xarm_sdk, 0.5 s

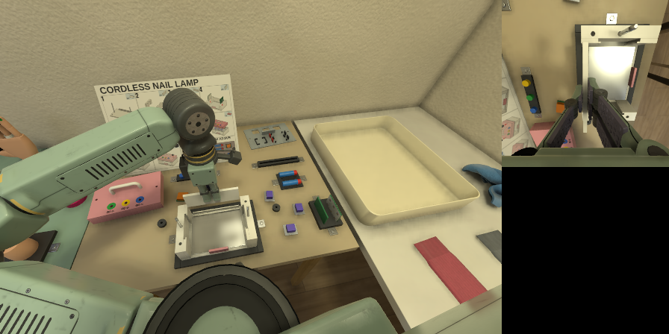R 537 -16 111, 1 0 -100, -99 14 -1, 6. Base. Camera 230 -25 544, 63 -21 -75, -31 -95 0
arm.set_servo_cartesian([537.5, -15.6, 111.3, -179.6, -0.2, -98.2])
arm.set_gripper_position(42)
base.move(0.0, 0.0, 0.0)

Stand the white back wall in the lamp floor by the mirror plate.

arm.set_servo_cartesian([531.9, -14.8, 75.8, -169.9, 0.3, -98.2])
arm.set_gripper_position(0)
base.move(-0.2, 0.2, 0.0)
